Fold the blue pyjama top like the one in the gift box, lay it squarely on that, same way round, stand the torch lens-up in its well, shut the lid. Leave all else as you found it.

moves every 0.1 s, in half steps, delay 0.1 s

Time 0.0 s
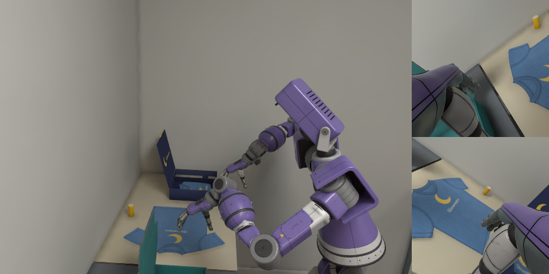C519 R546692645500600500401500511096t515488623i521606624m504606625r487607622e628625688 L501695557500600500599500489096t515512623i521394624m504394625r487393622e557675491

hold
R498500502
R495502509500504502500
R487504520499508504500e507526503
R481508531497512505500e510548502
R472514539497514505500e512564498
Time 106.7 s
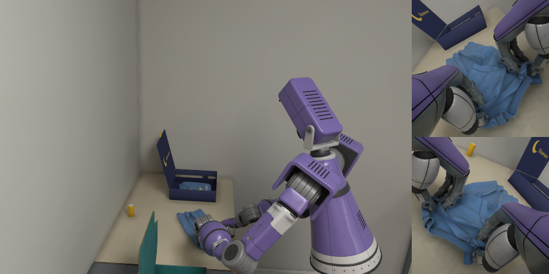C519 R536744606491600500433494574006t516540621i521560623m504563623r487562621e626704620 L512744594506600507518506402004t517459621i521441623m504438624r488439622e537687498

Rm500499501 Lt500498500i500502500m500502501r500502500
Rt500504499i500497499m500498500r500498500 Lt500497500
Li500502500m500502500
Rt500504499m500498500r500498500 Lt500496499i500503499m500503499r500502500
Rm500498500 Lt500496499i500504499r500502500
Ri499497500 Lr500502500
Rt500504499m500498500r500499500 Lm500502500
Ri500496500m500497500 Lt500495498r500501500
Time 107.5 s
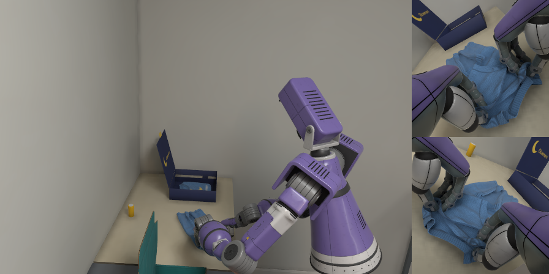C519 R536743606491600500433494574003t517541622i521558624m504561624r487558621e626704620 L512743594506600507518506402001t517457622i521442624m504441624r488444622e537687498

Rt500505499i500496499r500499500 Li499505499m500503500r500501500
Rt500506498r500499500
Ri500495498m500497499r500498500 Lr500501500
Lt500494498r500501500
R500500502 L500498500i500505498
R500492502m500497500 L498492500m500503499r500501500
R501484504 L496484501t500493498
R499478504t500506498 L496478503
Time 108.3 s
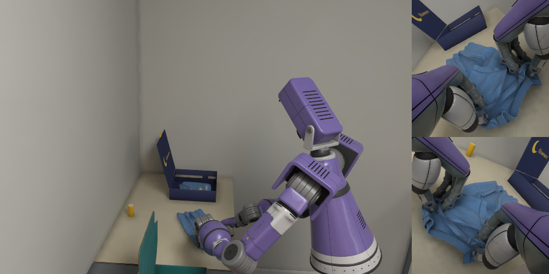C519 R536743606491600500433494574002t517542622i521558624m504559624r487556621e626704621 L511743594506600507518506402000t516458622i521443624m504443624r488445622e537686498

R499474506 L497472505
R499472506i499495499r500499500 L497472505i500506498r500501500
R499472506m500498499e492494511 L497472505
R499472504t500507498e492494511 L496472503
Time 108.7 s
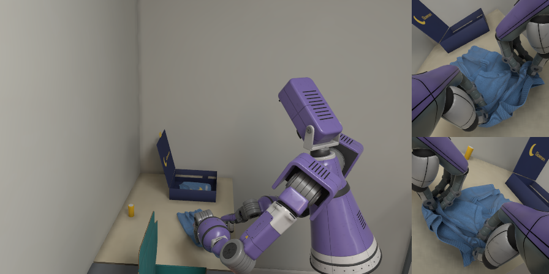C519 R536737607491600500433494574001t516542622i521557624m504559625r487555621e625703622 L511737595506600507518506402000t516457622i521442625m504443624r488446622e535685498

R499474504i500494498m500497499e493494507 L497474505
R499476504r500499500e493496505 L497476505
R499480504 L496480503
R500486502t500508497 L498486500
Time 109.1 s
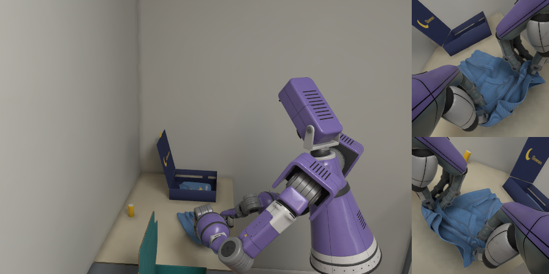C519 R536732608491600500433494574001t516542622i521557625m504558625r487554621e623702623 L510732596506600507518506402000t516457622i521442625m504443624r488446622e534683499

L498490500
R500498500
hold
hold
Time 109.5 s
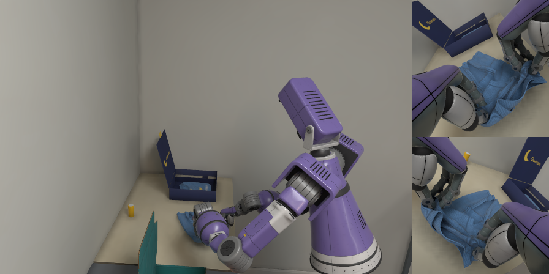C519 R536730608491600500433494574001t516542622i521557625m504558625r487554621e623702624 L510730596506600507518506402000t516457622i521442625m504443624r488446622e534683499

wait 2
R499494504 L499494504
R497488509 L497488509
R494480513502500502500 L494482513502500500500
R494476515 L492478513
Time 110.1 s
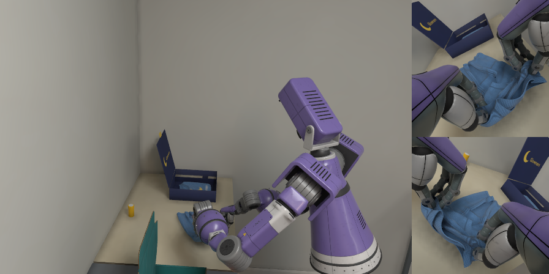C519 R536729609491600500433494574001t516542622i521557625m504558625r487554621e623701624 L509728597506600507518506402000t516457622i521442625m504443624r488446622e533683499

R493472517502500502500 L490472516502500500500
R493470519502500502500 L491468520504500501500
R491468522502500502500 L489468522
R491462524502500502500 L489464522504500501500
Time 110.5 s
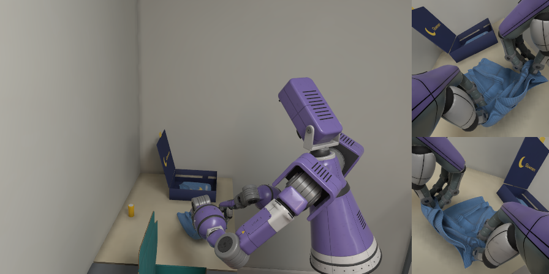C519 R534722614489599502433491574001t516542622i521557625m504558625r487554621e621700627 L507722601505599510518509402000t516457622i521442625m504443624r488446622e531681503

R491462524502500502500 L487462522
R490460524503500504500 L487460522504500499500
R490458526503500504500i500493498e485484521 L488458524
R490458528502500502500e485482523 L488458524504500501500
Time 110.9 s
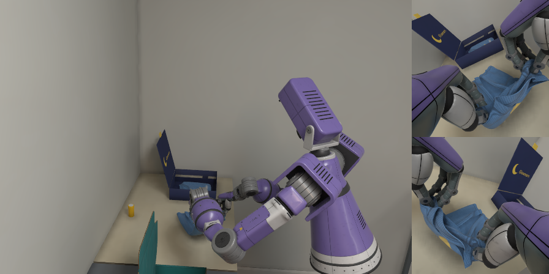C519 R532715618487599503433489573001t516542622i521557625m504558625r487554621e619698629 L505715606505599512518511402000t516457622i521442625m504443624r488446622e529680506

R490458528502500502500e485482521 L488458524504500501500
R490460526503500504500m501496499r500499500 L490460524504500501500
R492462526505500503500 L491462524
R492462526 L491462522504500501500
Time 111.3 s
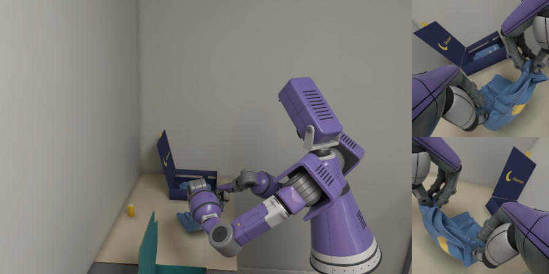C519 R530705625485599505433486573000t517542622i521557625m504558625r487553621e615694633 L502705611504599515518514403000t516457622i521442625m504443624r488446622e526677512

R491462524502500502500 L491462522504500501500
R491464524503500504500 L491464520504500501500
R491462524 L491462522504500501500
R492462526502498502500 L493464521504498501500
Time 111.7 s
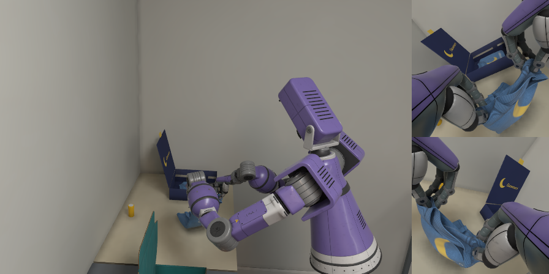C519 R528697630484598507433484573000t517542622i521557625m504558625r487553621e613691636 L500697616504598518518517403000t516457622i521442625m504443624r488446622e524674516

R490462526505496503500 L493462523504498501500
R490464526 L491462524504496501500
R490460526503496504500 L491460524504496501500
R492462526503496504500 L491462524504496501500
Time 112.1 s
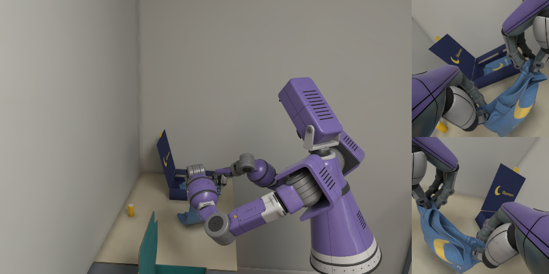C519 R526689635482598509432481571000t517542622i521557625m504558625r487553621e610687639 L499689621502598521520520404000t516457622i521442625m504443624r488446622e522672521

R492462528503496504500e493478523 L491462524504496501500
R492462526503496504500 L493462521504494501500
R492460526503494504500 L495460521504494501500
R492460526505494503500 L495460521504494501500
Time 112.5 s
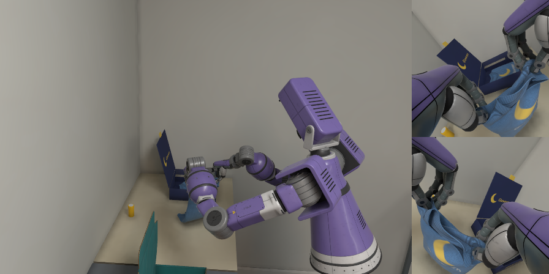C519 R524681640479597510430478568000t517542622i521557625m504558625r487553621e609683644 L497681625501597523523523405000t516457622i521442625m504443624r488446622e521669526

R494460525505494503500 L495462519504494501500
R493464523503494504500 L495464519504494501500
R493464523503494504500 L495462517504494501500
R493464523503494504500 L496462515504494501500
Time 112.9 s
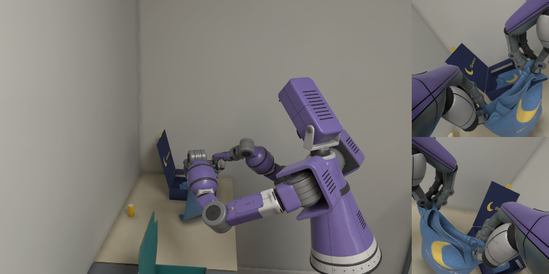C519 R523675645476596511428475565000t517542622i521557625m504558625r487553621e608680646 L496675629499597526527525407000t516457622i521442625m504443624r488446622e520667529

R495464521502492502500 L500464512504492501500
R495468519502492502500 L502468510504492499500
R496478513 L501478506502496500500
hold
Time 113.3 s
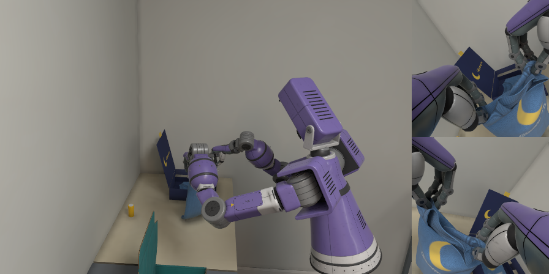C519 R521667649474596512425473560000t517542622i521557625m504558625r487553621e607676649 L496667632498596528531528409000t516457622i521442625m504443624r488446622e519663532

R500500500
hold
hold
hold
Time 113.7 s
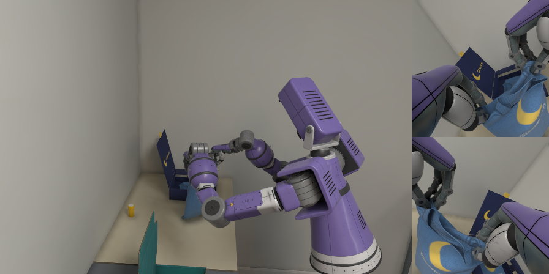C519 R521667649474596512425472561000t517542622i521557625m504558625r487553621e607676649 L496667632498596528531528409000t516457622i521442625m504443624r488446622e519663532

hold
hold
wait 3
R501490504500498500500 L500492500500498500500
R499482506502496500500 L502482500502496500500
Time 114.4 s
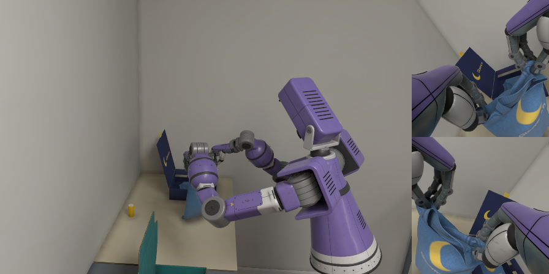C519 R521667649474596512425472560000t517542622i521557625m504558625r487553621e607676649 L496667632498596528531528409000t516457622i521442625m504443624r488446622e519663532

R498472510502494502500 L504472501504492499500
R496468513502494502500 L505468503504490497500
R497464517502492502500 L507462505504490497500
R497460517504492501500 L509460505504490499500
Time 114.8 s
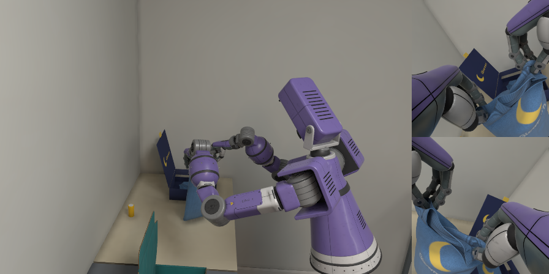C519 R521661652473595512423471557000t517542622i521557625m504558625r487553621e606672651 L497661632497595530537529412000t516457622i521442625m504443624r488446622e519661534

R497458519505490503500 L509460505506488499500
R497456519503490504500 L509456505506486499500
R497460519503490504500e501474518 L509460505506486497500
R499462518505490503500 L511462504504488499500
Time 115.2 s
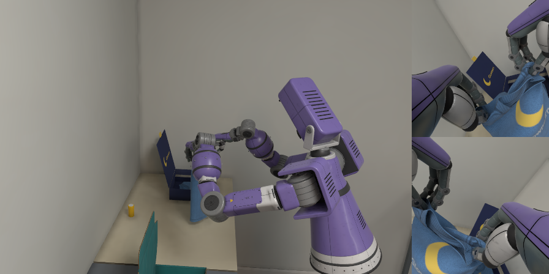C519 R520653655470595512420468551000t517542622i521557625m504558625r487553621e605667654 L499653633495594533545532416000t516457622i521442625m504443624r488446622e518659536

R499466518505488503500 L511466504504488499500e496482511
R500470516502488502500 L511470504504488499500
R500474516502490502500 L511474504504486499500
R502476514503490504500 L513478506504486499500
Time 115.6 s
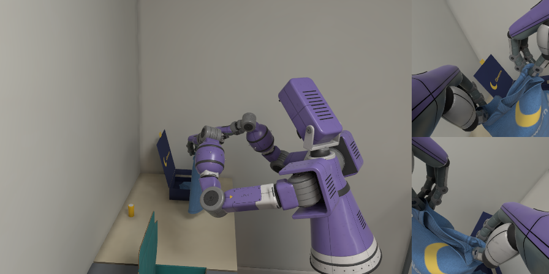C519 R520647659468594512417466544000t517542622i521557625m504558625r487553621e605664657 L500647634493593536551534421000t516457622i521442625m504443624r488446622e518656538

R502480514503488504500 L515480508504486499500
R502480516502488502500 L517478507504486499500
R503478518502488502500 L517478507504486499500
R503480518502488502500 L517480507504486501500
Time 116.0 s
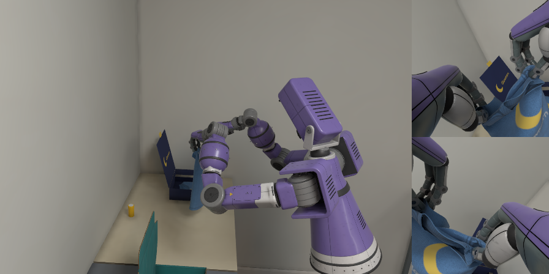C519 R520642662466593511414464537000t517542622i521557625m504558625r487553621e606662659 L503642635490592537559536428000t516457622i521442625m504443624r488446622e518655542

R503482518502486502500 L522482509504486501500
R502482516500486502500 L522482509502486500500
R502482516501486504500 L522482509502486500500
R502482516503486504500 L519484507504484499500
